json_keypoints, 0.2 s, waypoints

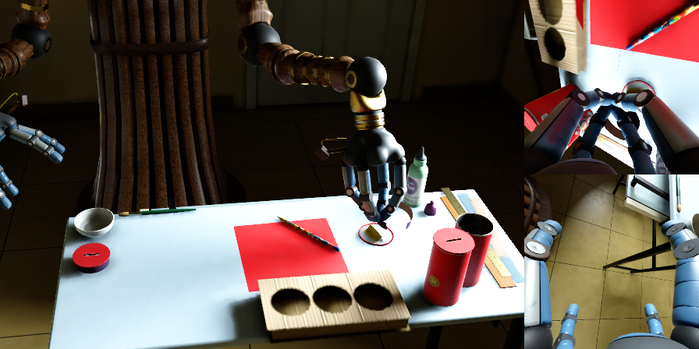R 515 -296 7, 25 63 -74, 88 -47 -10, 195, tips 0 -110 179, 109 0 179, 0 109 179, -109 0 179. L 862 453 83, 44 6 -90, -53 -79 -32, 2, tips 0 10 178, 11 1 177, 0 -11 177, -12 -2 177. Camera 1900 33 904, -82 14 -56, 15 99 3
{"right": {"points": [485.2, -370.7, 95.5, 420.7, -244.9, 17.9, 609.5, -346.3, -4.4], "thumb": [0.0, -109.6, 178.9], "index": [109.4, 0.0, 179.0], "middle": [0.0, 109.4, 179.0], "ring": [-109.4, 0.0, 179.0]}, "left": {"points": [809.3, 445.6, 190.1, 856.1, 444.6, 79.0, 867.9, 462.1, 86.0], "thumb": [0.0, 10.5, 177.6], "index": [10.8, 0.5, 176.6], "middle": [-0.3, -11.4, 176.8], "ring": [-12.0, -2.3, 177.4]}}

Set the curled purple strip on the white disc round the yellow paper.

{"right": {"points": [485.3, -370.5, 95.5, 420.9, -244.8, 17.7, 609.6, -346.2, -4.3]}, "left": {"points": [795.1, 426.5, 184.6, 841.6, 425.1, 73.6, 852.5, 440.8, 79.7], "thumb": [0.0, 4.3, 173.5], "index": [2.6, 0.1, 171.9], "middle": [0.0, -2.9, 172.0], "ring": [-2.0, -0.3, 171.4]}}
